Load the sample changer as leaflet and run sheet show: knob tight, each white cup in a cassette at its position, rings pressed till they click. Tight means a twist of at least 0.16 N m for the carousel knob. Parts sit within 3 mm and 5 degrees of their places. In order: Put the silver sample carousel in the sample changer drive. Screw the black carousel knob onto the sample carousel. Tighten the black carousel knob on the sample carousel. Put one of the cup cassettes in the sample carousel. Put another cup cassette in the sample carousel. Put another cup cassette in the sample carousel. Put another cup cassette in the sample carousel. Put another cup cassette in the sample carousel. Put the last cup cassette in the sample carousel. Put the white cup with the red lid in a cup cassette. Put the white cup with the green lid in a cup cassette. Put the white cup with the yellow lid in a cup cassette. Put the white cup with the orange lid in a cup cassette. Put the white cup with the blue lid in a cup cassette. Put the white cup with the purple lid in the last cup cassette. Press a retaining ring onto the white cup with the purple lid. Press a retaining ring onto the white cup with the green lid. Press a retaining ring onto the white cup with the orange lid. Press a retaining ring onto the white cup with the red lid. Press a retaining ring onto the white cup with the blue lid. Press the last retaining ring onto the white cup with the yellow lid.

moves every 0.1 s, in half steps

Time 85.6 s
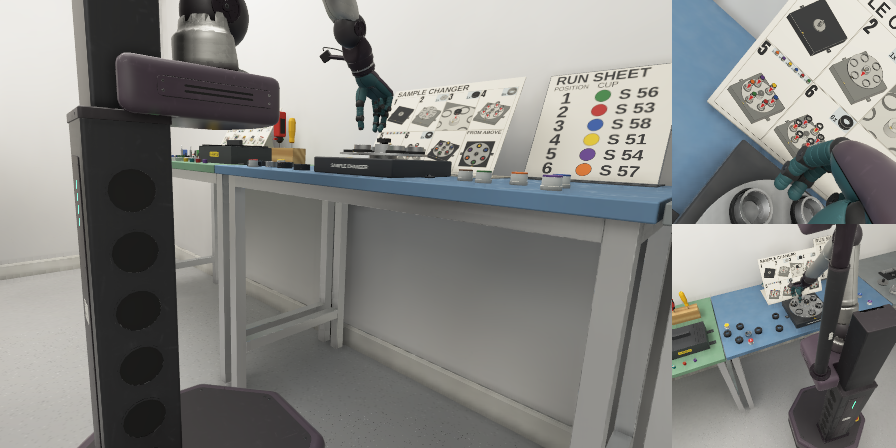C510 R518482513501600500565500576057t514510624i524583625m507583626r490541563l478540557e467361448

R373514587500470500500r500500502l500500502
R374520586499470502500
R373522587501470503500r500499501l500500501
R374526586502470501500r500499501
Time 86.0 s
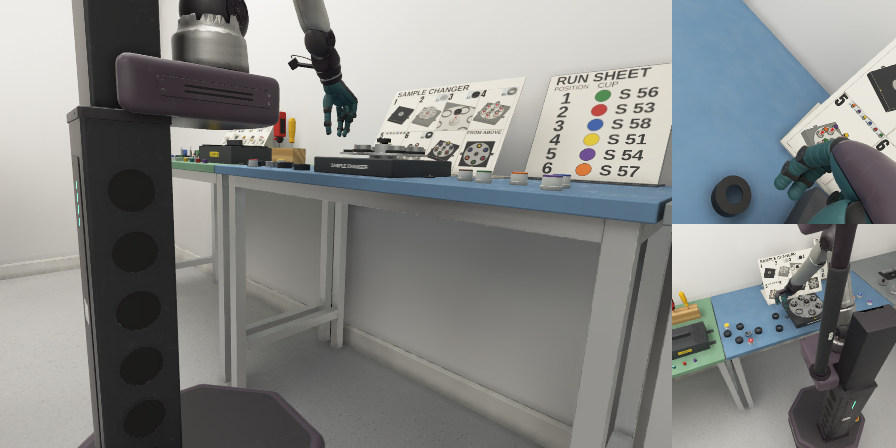C510 R496485529500600499550500587057t514510624i524583625m507583626r490541565l478540559e459362457

R374528586502470501500
R374530586500470500500
R376530586500470500500
R378534585500470500500
